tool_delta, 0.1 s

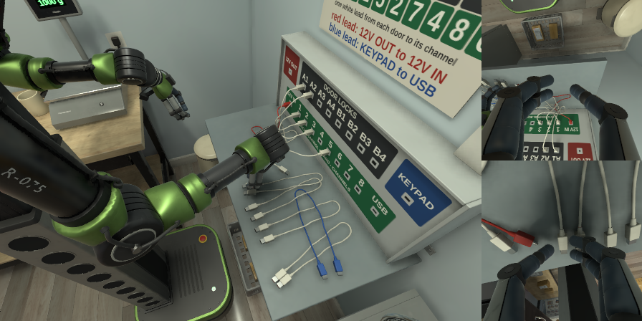R 2 620 438, -17 98 -6, 15 -4 -99, 22, tips 0 -20 146, 12 19 147, -12 19 147. L -224 492 648, 38 93 4, -10 0 99, 24, tips 0 21 145, 12 -20 147, -12 -20 146. Base. Camera 657, -4 76 64, 100 5 0

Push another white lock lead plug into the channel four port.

R504500517500500500499t500500500i500500500m500500500 L500500500500500500499t500500500i500500500m500501500 B500500500
